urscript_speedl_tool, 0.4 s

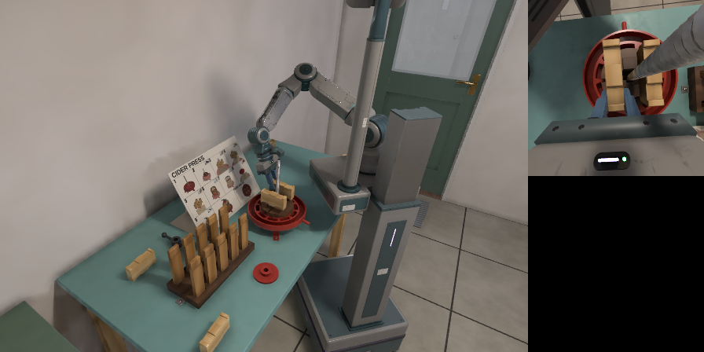R 55 745 1131, 32 93 -20, -54 0 -84, 26. Base. Camera 894, 1 53 85, 100 -1 0

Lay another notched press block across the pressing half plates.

speedl(in_tool([-0.007, 0.002, 0.016, 0.00, 0.00, 0.00]), a=5)
rq_move(218)
set_base([0.000, 0.000, 0.000])
